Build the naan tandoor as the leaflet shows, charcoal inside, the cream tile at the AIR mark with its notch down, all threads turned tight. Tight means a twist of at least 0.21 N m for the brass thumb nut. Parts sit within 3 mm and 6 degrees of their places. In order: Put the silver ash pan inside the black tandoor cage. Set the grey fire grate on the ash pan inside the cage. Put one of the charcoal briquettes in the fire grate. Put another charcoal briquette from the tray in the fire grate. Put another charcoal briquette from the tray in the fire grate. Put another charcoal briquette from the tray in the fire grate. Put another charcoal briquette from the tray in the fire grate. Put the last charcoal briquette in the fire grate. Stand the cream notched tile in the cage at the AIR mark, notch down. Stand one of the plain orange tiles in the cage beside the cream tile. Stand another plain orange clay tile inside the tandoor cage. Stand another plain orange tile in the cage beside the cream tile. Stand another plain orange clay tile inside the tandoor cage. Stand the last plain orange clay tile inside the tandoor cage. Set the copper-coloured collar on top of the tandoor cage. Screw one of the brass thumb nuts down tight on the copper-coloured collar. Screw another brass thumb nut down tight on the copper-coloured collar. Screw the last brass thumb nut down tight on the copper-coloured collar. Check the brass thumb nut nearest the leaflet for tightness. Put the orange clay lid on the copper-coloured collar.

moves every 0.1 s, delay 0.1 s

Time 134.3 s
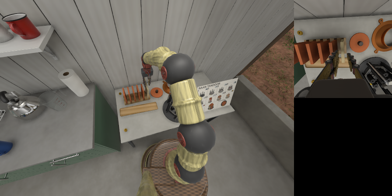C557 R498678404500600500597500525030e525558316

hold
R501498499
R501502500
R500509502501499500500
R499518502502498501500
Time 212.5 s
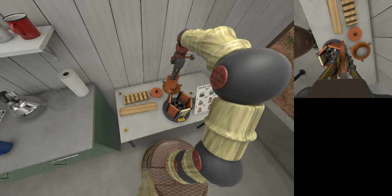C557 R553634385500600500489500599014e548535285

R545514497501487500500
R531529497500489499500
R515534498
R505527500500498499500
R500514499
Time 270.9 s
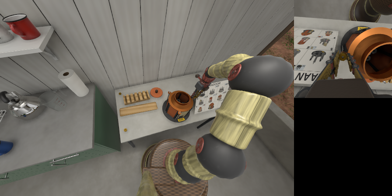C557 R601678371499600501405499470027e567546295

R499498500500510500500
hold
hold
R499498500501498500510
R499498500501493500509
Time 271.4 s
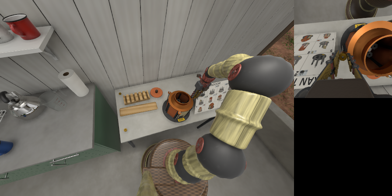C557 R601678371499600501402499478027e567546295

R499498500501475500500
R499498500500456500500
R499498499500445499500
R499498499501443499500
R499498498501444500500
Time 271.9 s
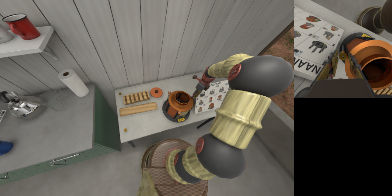C557 R601678371499600501440500420036e567546294

R500498498501444500500
R500499499500444499500
R499499500500447499479
R499499499500467500500
R499498499501489500500
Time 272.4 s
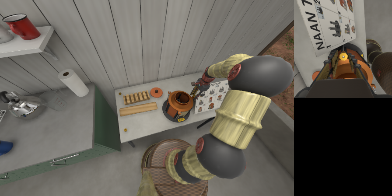C557 R601678372499600501522501402036e568546294

R500498498500506500500
R499498499500513500500
R499498500500517500500
R499498501500518500500
R499498501500517500500
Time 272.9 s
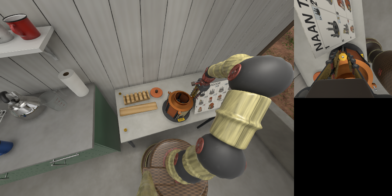C557 R601678371499600500503500400027e567546295

R499498501501516500500
R499498501501513500500
R499498501501510500500
R499498499500500500500
hold
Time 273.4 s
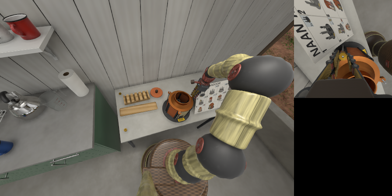C557 R601678371499600501486500401027e567546295

hold
hold
hold
R500498499500500500511
hold
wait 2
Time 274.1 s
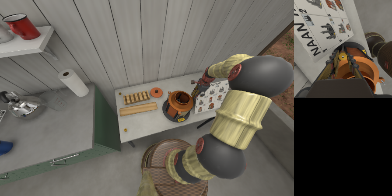C557 R601678371499600501488500401032e567546294

R499499499
hold
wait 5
R500499498
hold
hold
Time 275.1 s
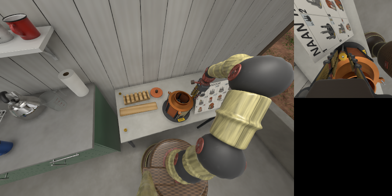C557 R601679371499600500488500401038e568546294

hold
R499486499
R499473499
R499456500
R498449498500500500506
R494445497500497500500
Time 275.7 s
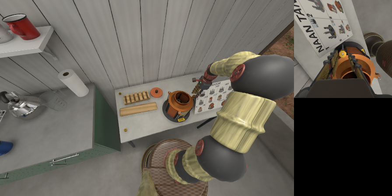C557 R601667371499600501488501401038e564541288

R486449494500495500500
R470466488500491500500
R455485482499489500500
R447501478499487500500
R446508478500486500500
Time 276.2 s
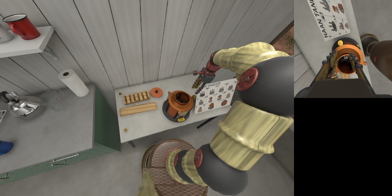C557 R588650366499600501501501400044e555534276

R447514478500485501500
R448516479500485501500
R448518479499484501500
R448518479500483501500
R448519479500483501500
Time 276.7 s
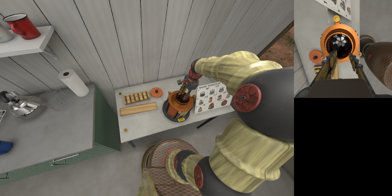C557 R562658356500600500527500404044e548533267

R449518478500483501500
R449518478500483501500
R449518478500482501500
R449518479500482501500
R449518479499482501500
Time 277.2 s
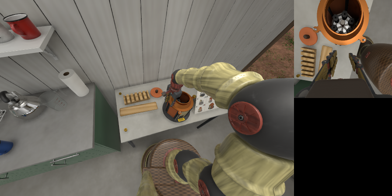C557 R537667346501600501555500416044e544533264

R450519479499482501500
R449519479500482502500
R449518478500482502500
R449518478500482502500
R449518479500482501500
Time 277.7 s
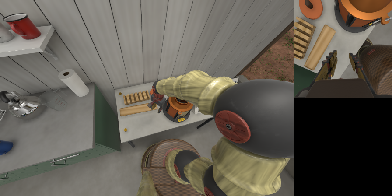C557 R511677335501600500578499437044e538535266

R449519479500482501500
R449519478500483501500
R450518478499483502500
R449518479499483502500
R449519479500484502500
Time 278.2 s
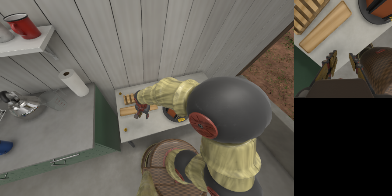C557 R486686326501600500593499463044e526539271

R450521478500484501500
R451522479500485501500
R452525480499485502500
R454529481499486502500
R461534483499487501500
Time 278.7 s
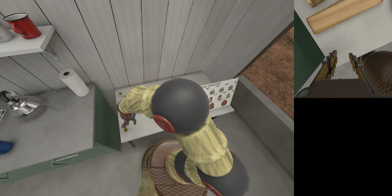C557 R462698316501600500599499489044e509547276

R468538485500489501500
R480535490500492502500
R492528495500495502500
R499515499
hold
